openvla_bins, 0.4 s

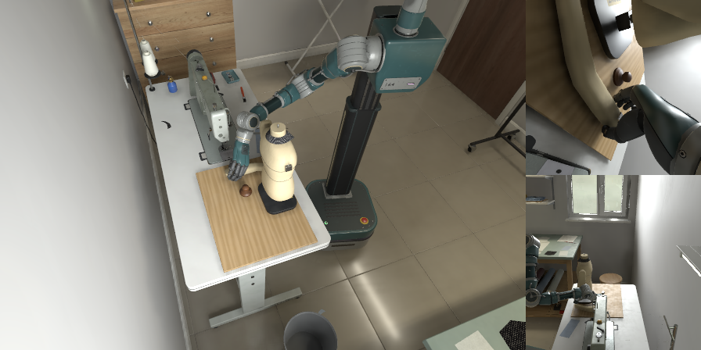R -129 -20 1385, -59 57 57, 33 81 -48, 48, tips 17 23 125, 24 83 127, 4 90 125, -13 91 122, -28 92 108. Base. Camera 1102, 1 -63 -78

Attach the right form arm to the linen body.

128 127 127 128 128 128 83 129 132 128 128 127 128 128 128 128 128 128 128 128 128 128 128 128 128
